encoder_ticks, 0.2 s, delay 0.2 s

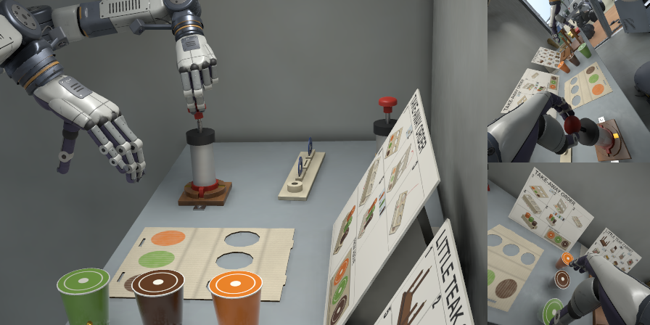R joints 109 12 -87 113 -106 96 -80, 447 58 251, 0 0 -100, 100 0 0, 96, tips 15 -12 123, 21 106 124, 4 106 125, -13 107 122, -28 104 102. L joints 61 96 -55 83 134 -83 -82, 416 542 202, 14 -5 -99, -38 92 -10, 30, tips 15 -24 124, 24 -68 125, 6 -68 125, -10 -42 56, -22 -41 51. Torso joints 680. Base. Camera 943 -838 614, -28 89 -35, 96 28 -7
3293,2181,1061,3329,841,3142,1133,96,15,-12,123,21,106,124,4,106,125,-13,107,122,-28,104,102,2736,3145,1422,2987,3569,1105,1113,30,15,-24,124,24,-68,125,6,-68,125,-10,-42,56,-22,-41,51,680,0,0,2048

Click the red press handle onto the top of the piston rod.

3293,2181,1061,3329,841,3142,1133,96,15,-12,123,21,106,124,4,106,125,-13,107,122,-28,104,102,2740,3100,1461,2970,3490,1038,1185,15,16,-35,122,23,-63,124,6,-63,124,-10,-42,56,-21,-41,52,680,0,0,2048
